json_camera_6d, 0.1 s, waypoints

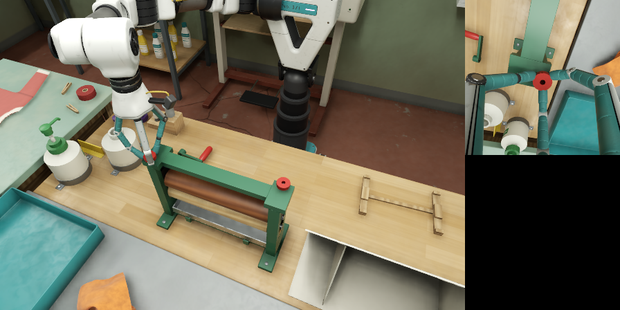R -200 2 764, 2 68 73, -63 58 -52, 22, tips 0 -18 197, 15 9 198, -14 9 198. Base. Camera 830, -5 -66 -75
{"arm": {"position": [-0.200, 0.002, 0.764], "rotation": [0.775, 0.451, -0.444, -0.632, 0.577, -0.517], "gripper": 0.022, "thumb": [0.000, -0.018, 0.197], "index": [0.015, 0.009, 0.198], "middle": [-0.014, 0.009, 0.198]}, "base": [0.000, 0.000, 0.000]}

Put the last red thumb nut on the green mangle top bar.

{"arm": {"position": [-0.200, 0.004, 0.766], "rotation": [0.774, 0.451, -0.444, -0.633, 0.579, -0.514], "gripper": 0.041, "thumb": [0.000, 0.013, 0.185], "index": [-0.029, -0.017, 0.172], "middle": [0.029, -0.017, 0.171]}, "base": [-0.001, 0.000, -0.001]}
